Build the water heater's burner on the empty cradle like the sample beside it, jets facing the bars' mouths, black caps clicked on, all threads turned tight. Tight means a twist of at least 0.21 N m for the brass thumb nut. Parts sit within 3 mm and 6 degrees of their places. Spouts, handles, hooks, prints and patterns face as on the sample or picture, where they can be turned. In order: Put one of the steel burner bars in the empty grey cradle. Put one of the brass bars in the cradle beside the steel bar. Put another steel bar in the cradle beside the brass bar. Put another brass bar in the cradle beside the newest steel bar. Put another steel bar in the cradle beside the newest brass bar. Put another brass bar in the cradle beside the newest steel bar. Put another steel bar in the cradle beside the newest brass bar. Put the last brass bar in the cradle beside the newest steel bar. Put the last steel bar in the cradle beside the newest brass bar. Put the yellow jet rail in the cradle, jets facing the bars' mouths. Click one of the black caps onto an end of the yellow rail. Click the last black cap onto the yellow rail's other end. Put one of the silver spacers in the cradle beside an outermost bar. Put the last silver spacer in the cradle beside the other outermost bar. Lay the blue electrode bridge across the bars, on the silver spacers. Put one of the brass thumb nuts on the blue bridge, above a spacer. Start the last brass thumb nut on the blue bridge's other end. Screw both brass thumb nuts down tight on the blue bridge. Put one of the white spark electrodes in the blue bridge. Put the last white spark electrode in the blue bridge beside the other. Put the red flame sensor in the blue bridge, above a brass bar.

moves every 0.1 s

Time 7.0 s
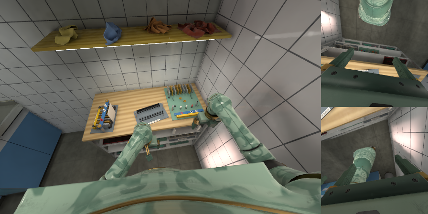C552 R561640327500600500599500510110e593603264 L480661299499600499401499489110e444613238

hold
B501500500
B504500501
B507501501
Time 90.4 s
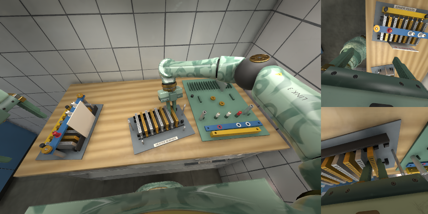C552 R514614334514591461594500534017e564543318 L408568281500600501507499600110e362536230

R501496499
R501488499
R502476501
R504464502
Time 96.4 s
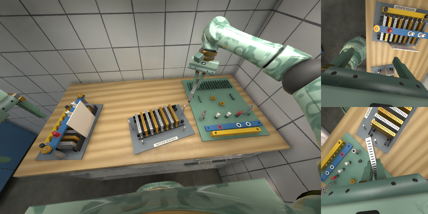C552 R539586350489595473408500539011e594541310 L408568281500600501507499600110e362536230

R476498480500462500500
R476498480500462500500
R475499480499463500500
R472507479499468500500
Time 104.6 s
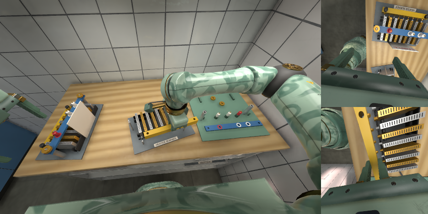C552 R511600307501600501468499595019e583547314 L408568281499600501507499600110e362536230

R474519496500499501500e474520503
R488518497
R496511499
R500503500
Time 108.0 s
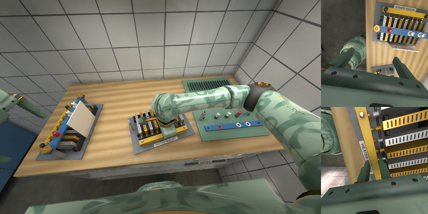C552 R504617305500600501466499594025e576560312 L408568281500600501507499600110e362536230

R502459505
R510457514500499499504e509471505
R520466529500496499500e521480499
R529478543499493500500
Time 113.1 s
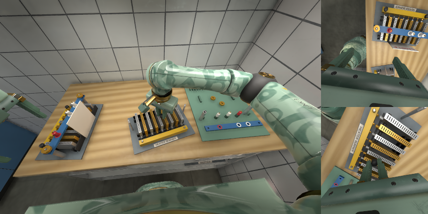C552 R498600317500600502412499548017e572554315 L408568281499600501507499600110e362536230

R454496450499495500500e453495505
R456500453499495500500e453498501
R465514462
R475527472500499501500
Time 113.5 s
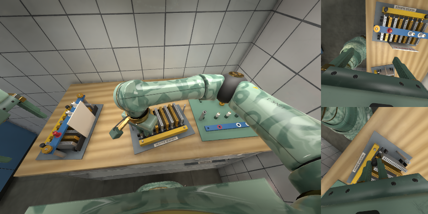C552 R482602301501600501410501543017e552554315 L408569281500600501507499600110e362536230

R487529485
R496523495
R500513500
hold
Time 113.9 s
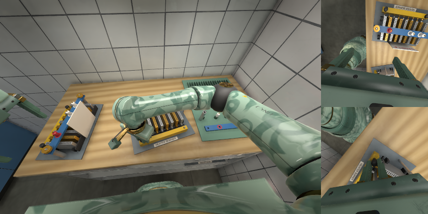C552 R479612297500600501410500543017e549562312 L408568281500600501507499600110e362536230

hold
hold
R501502499
R501504499
R501506499
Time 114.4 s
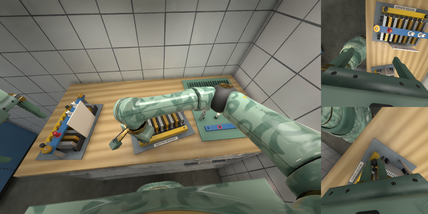C552 R479613297500600501410500543017e549563312 L408568281500600501507499600110e362536230

R501507500
R500508500
R500509500
R500509499e500511496
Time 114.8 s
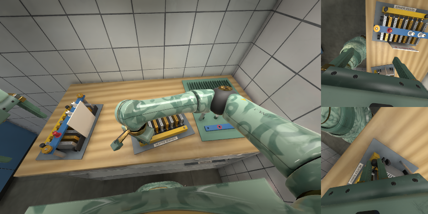C552 R479616297500600501410499543017e549565312 L408568281499600501507499600110e362536230

R501513499
hold
R501510500
R501508500
hold
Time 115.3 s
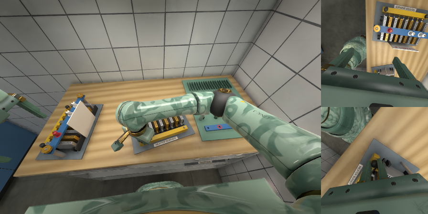C552 R479617297500600501410499543017e550567311 L408568281500600501507499600110e362536231

R501507500
R501503500
R501499500
hold
R501498500
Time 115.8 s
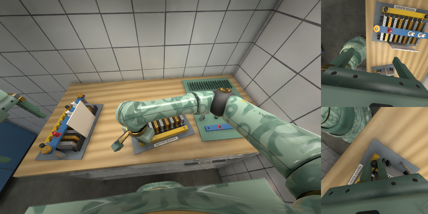C552 R479617296500600501410500543017e550566311 L408568281500600501507499600110e362536230

hold
hold
R501498500501500500510
R501498500501500500508
hold
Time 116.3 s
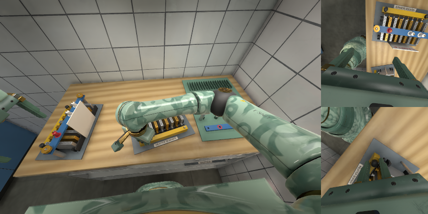C552 R479617297500600502410499543025e550566311 L408568281500600501507499600110e362536230

hold
R499496499
R499489499499500500500
R502478501
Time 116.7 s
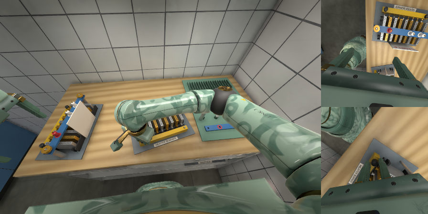C552 R479614297500600501410499543025e550564312 L408568281500600501507499600110e362536230

R505465502
R515463507500498500505
R529471515500496500500e529481507
R542483523500493500500e544494502
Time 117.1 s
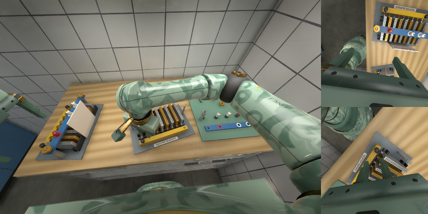C552 R486601300499600501408499540030e556554316 L408568281500600501507499600110e362536230

R551494527500487499500e553503497
R555500529500483499500e556508491
R555502529499482499500e556510486
R556502529500482499500e553510482
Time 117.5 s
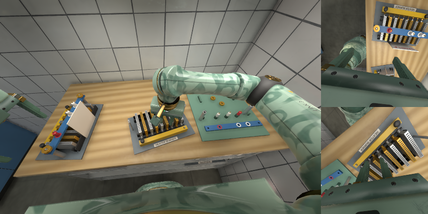C552 R508599313499600501402499519030e580556313 L408568281500600501507499600110e362536230

R557503529500483499500
R557503530500482499500
R556502530500482499500
R556502529500483500500
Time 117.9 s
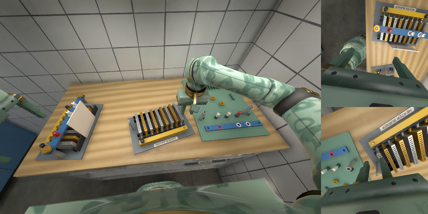C552 R532600326500600501400500492030e600559303 L408568281500600501507499600110e362536230

R556502529500483500500
R554505528501484499500e523508478
R549510526501487499500e516511480
R538521520500492499500
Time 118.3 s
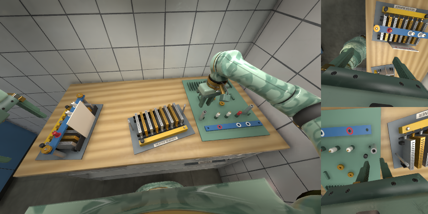C552 R555602338500600501405500469030e610562293 L408568281500600501507499600110e362536230

R524534512500496499500
R511536506
R503528502
R500517500
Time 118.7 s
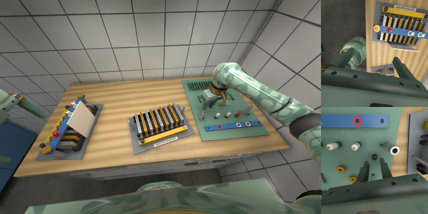C552 R562616342501600500406501466030e610570289 L408568281500600501507499600110e362536230

R499507499
hold
hold
R499505499501500500500
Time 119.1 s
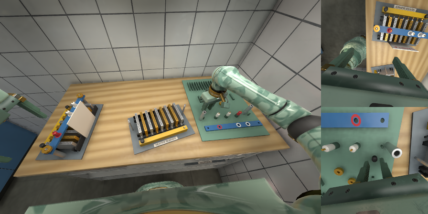C552 R562617342501600500406501466030e610571288 L408568281500600501507499600110e362536230

R500511499501500501500
R500513500
R500512500
R500507500
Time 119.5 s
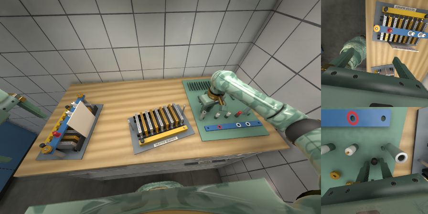C552 R562623342500600501406500466030e610574287 L408568281500600501507499600110e362536230

R500503499500500500470
hold
hold
hold
R500499500
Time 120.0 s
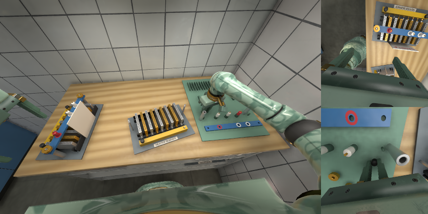C552 R562623342500600501406500466017e610574287 L408568281500600501507499600110e362536230

R500492500
R500483500
R500469499
R498457498
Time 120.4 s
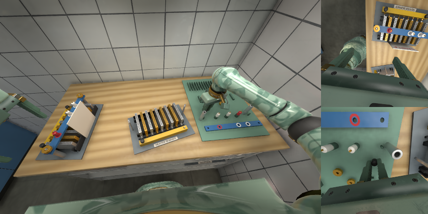C552 R562616342500600501406500466017e611570288 L408568281500600501507499600110e362536230

R490456491
R480463483
R468478474
R458492466
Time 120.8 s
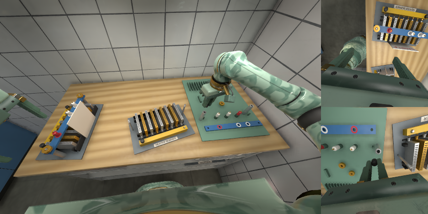C552 R553601335500600502406501466017e611561293 L408568281500600501507499600110e362536230

R454503462e480505515
R454509462e477511515
R459516467e476515512
R467521473e477517507
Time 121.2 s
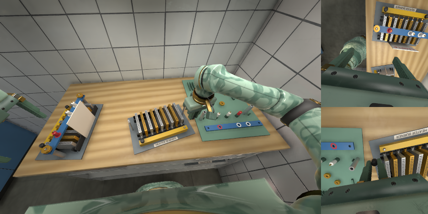C552 R534604319500600502406501466017e602565299 L408568281500600501507499600110e362536230

R479521482e484517501
R490517491500500500500e492514497
R497509497
hold
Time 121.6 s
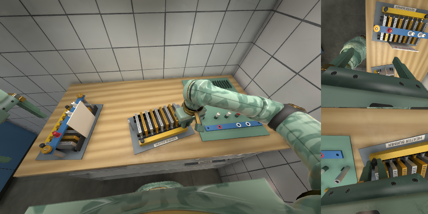C552 R528612314500600501406501466017e598571299 L408568281500600501507499600110e362536230

hold
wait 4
R501500500
hold
hold
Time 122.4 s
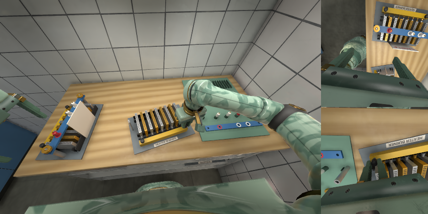C552 R529612315500600501406501466017e598571298 L408568281500600501507499600110e362536230

hold
R500502500
R499505500
R499506500
R500507499
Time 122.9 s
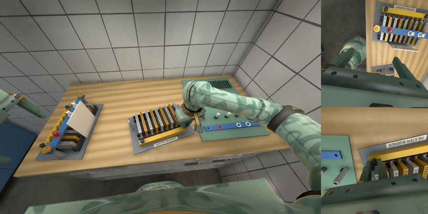C552 R528614315500600501406501466017e598572298 L408568281500600501507499600110e362536230

R501508499
R500509499
R500509500
R500513500
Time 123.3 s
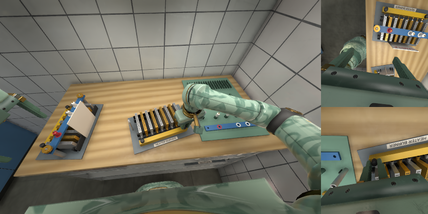C552 R529616315500600502406501466017e598574297 L408568281500600501507499600110e362536231

R500513499
hold
hold
R500503499
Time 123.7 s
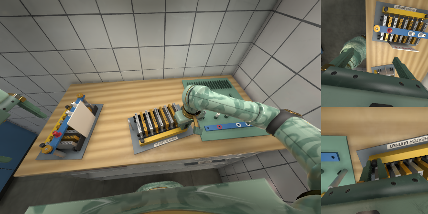C552 R528617315500600502406501466017e598575296 L408568281500600501507499600110e362536231

R501499499
R500498499
R500498499
hold
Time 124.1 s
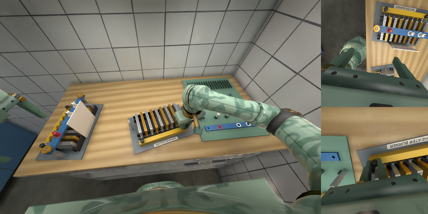C552 R529617315500600501406501466017e598574297 L408568281500600501507499600110e362536230

hold
R500498500500500500510
R501496500500500500509
R501490499
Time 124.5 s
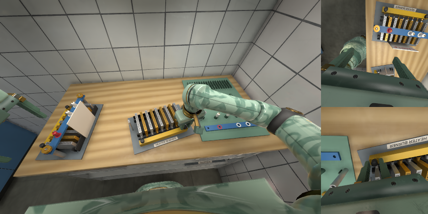C552 R529615314500600501406501466026e598573297 L408568281500600501507499600110e362536230

R500486500
R500490500
hold
hold
R500499500500500500474
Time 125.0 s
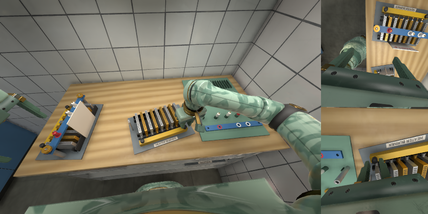C552 R529612315500600501406501466026e598570299 L408568281500600501507499600110e362536230

hold
hold
hold
R500501499
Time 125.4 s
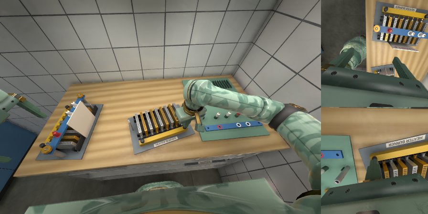C552 R529612315500600501406501466000e598570299 L408568281500600501507499600110e362536230

R500503499
R500505500
R500506500
R500506500
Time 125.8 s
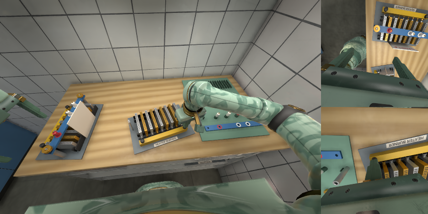C552 R529613315500600502406501466000e598571298 L408568281500600501507499600110e362536230

R500509500e499510494
R500511500e499512494
R501512499
hold
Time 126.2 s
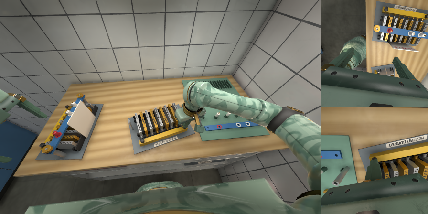C552 R529613315500600502406501466000e598573298 L408568281500600501507499600110e362536231

hold
hold
R500503499
R500497499499500500528
R500496499
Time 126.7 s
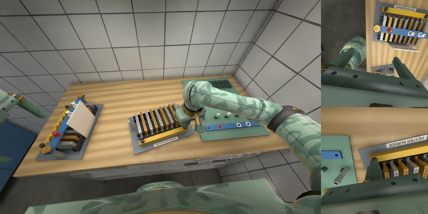C552 R529613314500600501406501466008e598572298 L408568281500600501507499600110e362536230

R500496499
hold
R500500500
R500507500
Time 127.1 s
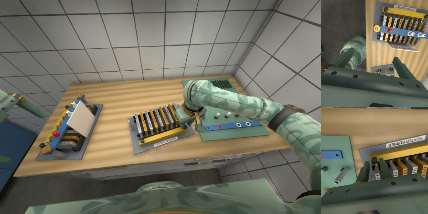C552 R529612314500600501406501466028e598571298 L408568281500600501507499600110e362536230

R500512500
R500509500
hold
hold
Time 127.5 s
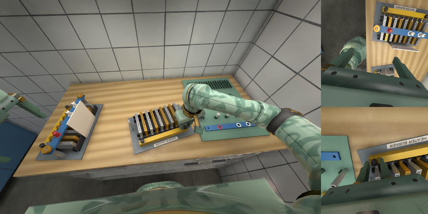C552 R529616315500600501406501466028e598574297 L408568281500600501507499600110e362536230

R501500499500500500472
hold
hold
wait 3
R500499500
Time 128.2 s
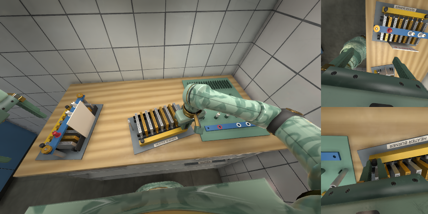C552 R529616314500600501406501466017e598574297 L408568281500600501507499600110e362536230

R500497500
hold
hold
hold
R500497500500500500510
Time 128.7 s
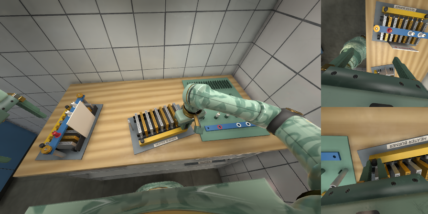C552 R529616314500600501406500466017e598574297 L408568281500600501507499600110e362536230

R500497500500500500508
hold
hold
R501495499
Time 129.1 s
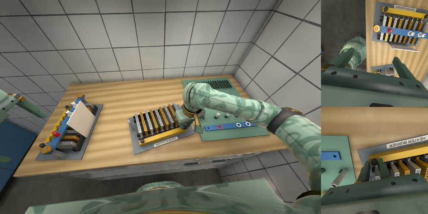C552 R529615315500600501406500466025e598573297 L408568281500600501507499600110e362536230

R501487499
R507476505500495500500
R519465512500486500500
R530462518500475500505
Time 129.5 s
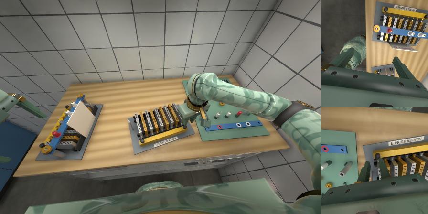C552 R533605317500600501410501457025e602566299 L408568281500600501507499600110e362536230

R536466522500466500500e521484492
R538480523500462500500e517496487
R537499523500462499500e513511483
R530513518500470499500
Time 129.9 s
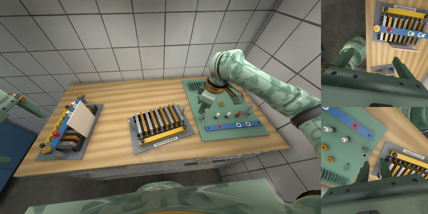C552 R546596326500600501439501421030e609564294 L408568281500600501507499600110e362536230

R519519511500484499500
R510515506
R503507502500499500500
hold
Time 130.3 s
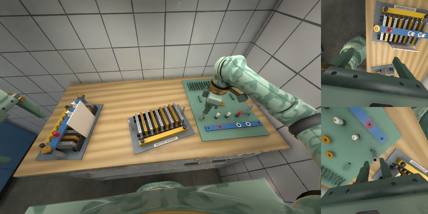C552 R554602330500600501457501410030e610569290 L408568281500600501507499600110e362536230

hold
hold
hold
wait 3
R499506499
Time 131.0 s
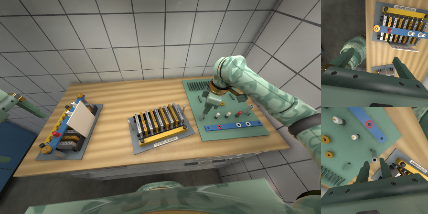C552 R554602330500600501457501410030e610569290 L408568281500600501507499600110e362536230

R499514499501500500500
R500522500
R500525500
R500518500
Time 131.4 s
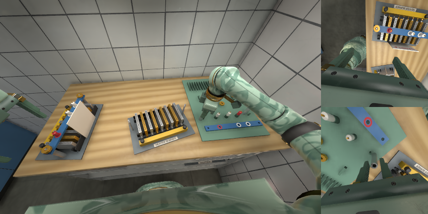C552 R553612330500600501457501410030e608576286 L408568281500600501507499600110e362536230

R500509500500500500470
hold
hold
hold
R500499499
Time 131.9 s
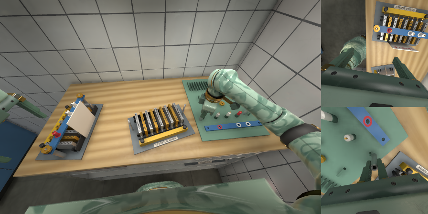C552 R553613330500600501457501410017e608577286 L408568281500600501507499600110e362536230

R500492499
R500483499
R495471499
R486463497
